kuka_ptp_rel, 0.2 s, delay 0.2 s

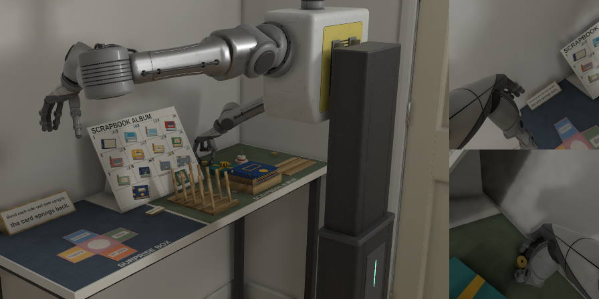R joints 42 43 -64 59 57 -25 17, 741 -374 16, 0 0 -100, 97 26 0, 38, tips 14 24 134, 26 78 135, 7 77 135, -11 43 71. L joints 26 87 -36 127 51 -58 57, 574 419 339, 0 0 -100, -100 0 0, 104, tips 9 10 133, 25 -112 135, 6 -113 135, -11 -113 131. Torso joints 888. Base. Camera -759 1417 766, 59 -76 -29, -79 -62 0

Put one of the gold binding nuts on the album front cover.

R: PTP_REL {A1 0.02, A2 -0.02, A3 -0.02, A4 -0.05, A5 0.06, A6 0.01, A7 -0.05}
R: GRIP(21.5)
R: SET_thumb({thumb_x 0.5, thumb_y 3.3, thumb_z 0.1})
R: SET_middle({middle_x 0.0, middle_y -1.7, middle_z 0.1})
